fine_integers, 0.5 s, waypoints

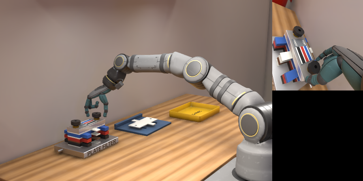R 689 -18 912, 0 0 -100, 86 50 0, 33, tips 13 8 105, 14 71 106, 5 37 58. Base. Camera -313 1111 1337, 57 -79 -22, -81 -59 0
68865,-1820,91171,-15627,-27204,-8,3347,1320,810,10455,1369,7119,10564,532,3715,5791,0,0,0

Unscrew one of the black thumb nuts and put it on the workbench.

66381,-1890,91354,-15685,-27257,-44,3294,1336,708,10448,1294,7050,10566,532,3647,6182,68,26,-2
